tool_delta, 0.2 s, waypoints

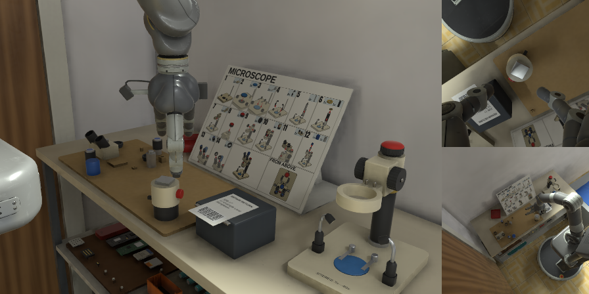R -89 324 851, 0 100 2, -10 -2 99, 73, tips 0 -49 176, 30 125 157, 0 47 178, -30 123 159. Base. Camera 473, 0 34 94, 100 -1 0

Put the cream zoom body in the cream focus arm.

R523508525500500499501t500500500i500501500m500500500r500502498 B500500500
